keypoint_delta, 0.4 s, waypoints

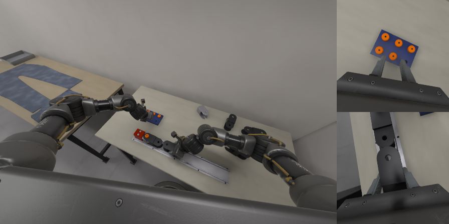R 27 694 252, -44 87 21, 43 0 90, 52. L -145 674 480, 10 88 46, 97 0 -22, 40. Base. Camera 745, 0 79 62, 100 0 0

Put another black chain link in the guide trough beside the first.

R497517502505499512493500489 L500500500 B500500500
